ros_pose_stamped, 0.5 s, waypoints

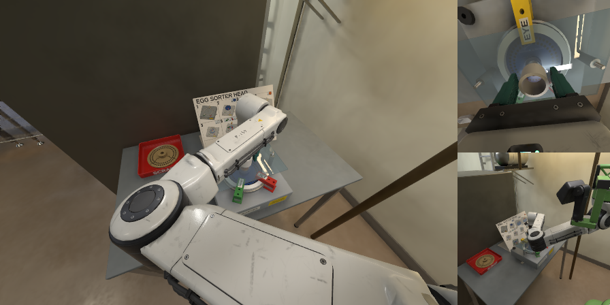R 795 -98 979, 0 0 -100, -20 -98 0, 65. Base. Camera 509 154 1444, 57 -35 -75, -52 -85 0
pose: {position: {x: 0.7947, y: -0.0980, z: 0.9790}, orientation: {x: 0.995, y: -0.099, z: -0.001, w: 0.002}}
gripper: {position: 0.0647}
base: {forward: 0.0000, left: 0.0000, turn_left: 0.000}

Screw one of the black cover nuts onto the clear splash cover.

pose: {position: {x: 0.7947, y: -0.0980, z: 1.0290}, orientation: {x: 0.995, y: -0.098, z: 0.002, w: 0.001}}
gripper: {position: 0.0397}
base: {forward: -0.0007, left: 0.0003, turn_left: 0.000}
